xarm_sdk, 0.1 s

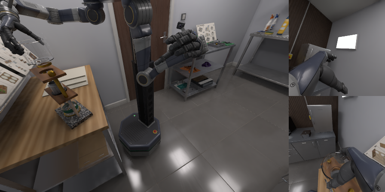R 482 -55 1281, -38 45 -81, 74 67 1, 96, tips 15 -9 123, 21 106 123, 4 102 126, -13 100 122, -28 100 105. L 240 478 1280, 92 -28 -26, -38 -63 -67, 96, tips 15 12 123, 21 -106 124, 4 -106 125, -13 -107 122, -28 -104 102. Base. Camera 497 667 1385, -53 -58 -62, -71 70 -5
right.set_servo_cartesian([481.9, -54.8, 1280.7, 179.0, -36.1, 132.4])
right.set_gripper_position(850)
right.move_thumb(14.6, -9.3, 123.4)
right.move_index(21.1, 106.2, 122.9)
right.move_middle(4.0, 102.1, 125.6)
right.move_ring(-12.7, 99.5, 122.0)
right.move_little(-28.1, 100.3, 104.5)
left.set_servo_cartesian([240.1, 477.9, 1280.1, -110.9, -43.9, -92.1])
left.set_gripper_position(850)
left.move_thumb(15.0, 12.0, 123.1)
left.move_index(21.1, -105.7, 124.2)
left.move_middle(4.0, -106.2, 125.3)
left.move_ring(-12.5, -106.9, 121.5)
left.move_little(-28.1, -104.4, 102.2)
base.move(0.0, 0.0, 0.0)

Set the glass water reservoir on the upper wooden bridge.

right.set_servo_cartesian([491.0, -48.2, 1272.1, 178.8, -36.0, 132.5])
right.set_gripper_position(738)
right.move_thumb(14.7, 7.1, 126.5)
right.move_index(21.0, 95.9, 125.7)
right.move_middle(3.9, 91.3, 125.2)
right.move_ring(-12.4, 96.3, 122.5)
right.move_little(-28.1, 100.3, 104.9)
left.set_servo_cartesian([239.7, 477.6, 1280.3, -110.9, -43.8, -92.1])
base.move(-0.1, 0.0, 0.0)
